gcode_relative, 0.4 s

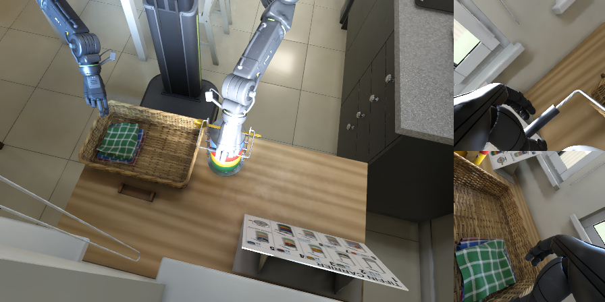R 464 -65 172, 19 -12 -97, 83 55 9, 56, tips 12 5 104, 20 73 105, 5 74 105, -8 34 55, -18 33 50. L 574 379 260, 0 0 -100, -100 0 0, 37, tips 12 -15 105, 20 -64 106, 6 -64 106, -8 -34 55, -18 -33 50. Base. Camera 945 436 1069, -42 -5 -91, -21 98 4

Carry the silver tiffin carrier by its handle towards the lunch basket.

T1 G91 G1 X0.0 Y0.0 Z0.0 A0.0 B0.0 C0.0 S56.2
T2 G91 G1 X0.4 Y-0.6 Z-10.9 A0.0 B0.0 C0.0 S36.5
